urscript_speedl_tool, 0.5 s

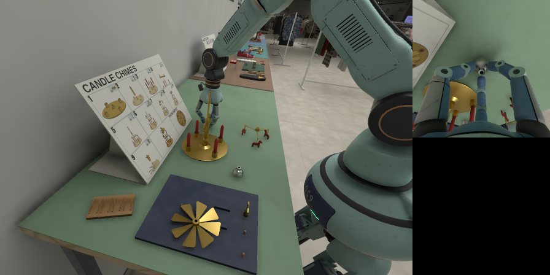R 43 393 740, 0 100 0, 100 0 1, 26, tips 0 -21 146, 19 11 147, -18 11 146. Base. Camera 423, 4 55 84, 100 -8 0

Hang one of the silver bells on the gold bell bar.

speedl(in_tool([0.000, 0.000, 0.000, 0.00, 0.00, 0.00]), a=5)
rq_move(238)
set_thumb([0.000, 0.018, 0.000])
set_index([-0.017, -0.010, -0.002])
set_middle([0.014, -0.009, 0.000])
set_base([0.000, 0.000, 0.000])
